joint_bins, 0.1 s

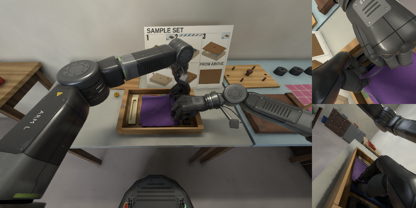R joints 75 60 -78 114 131 -42 -66, 406 -84 48, 0 47 -88, -1 88 47, 0, tips 15 33 125, 22 48 125, 3 49 126, -13 47 122, -28 49 110. L joints 98 -3 -88 61 91 -83 -25, 518 -83 46, -1 47 -88, -1 88 47, 0, tips 14 -36 125, 21 -51 126, 4 -50 126, -13 -47 122, -27 -49 109. Torso joints 178. Base. Head 0 43. Camera 159 -2 471, 60 0 -80, 0 -100 0

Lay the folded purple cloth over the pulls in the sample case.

128 128 128 128 128 128 128 0 128 128 128 127 129 128 128 130 128 128 129 128 128 129 128 128 128 128 128 128 128 128 0 129 129 128 129 127 129 128 127 128 128 127 128 127 127 128 128 128 128 128 128 128
